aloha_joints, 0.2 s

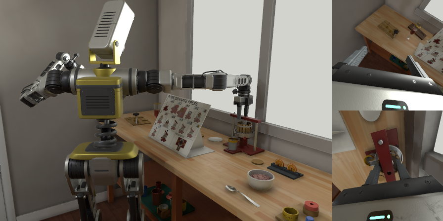R joints 50 90 -55 51 -87 86 -72, 281 -717 187, 0 0 -100, 55 -84 0, 45. L joints 55 48 -21 112 -109 86 7, 516 215 379, 63 -44 -64, -58 -82 0, 110. Torso joints 460. Base. Camera -1170 -250 551, 98 -2 -22, -2 -100 0
[0.955, 0.830, -0.358, 1.957, -1.898, 1.508, 0.123, 1.00, 0.881, 1.570, -0.959, 0.889, -1.522, 1.509, -1.261, 0.41, 0.460, 0.000, 0.000, 0.000]

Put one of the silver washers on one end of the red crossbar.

[0.955, 0.831, -0.357, 1.957, -1.897, 1.507, 0.123, 1.00, 0.901, 1.574, -0.936, 0.893, -1.547, 1.543, -1.259, 0.41, 0.460, 0.000, 0.000, 0.000]
